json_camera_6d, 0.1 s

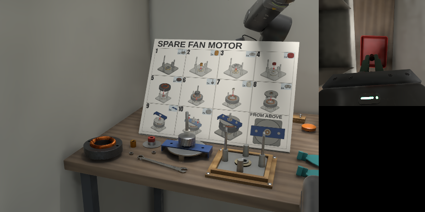R 295 -48 1116, -29 88 38, 29 -30 91, 14. Base. Camera 383, -2 -95 -30
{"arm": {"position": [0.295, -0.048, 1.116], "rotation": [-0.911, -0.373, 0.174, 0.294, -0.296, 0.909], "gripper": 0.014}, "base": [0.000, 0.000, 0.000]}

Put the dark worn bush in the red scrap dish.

{"arm": {"position": [0.297, -0.023, 1.124], "rotation": [-0.911, -0.373, 0.173, 0.295, -0.298, 0.908], "gripper": 0.000}, "base": [0.000, 0.000, 0.000]}
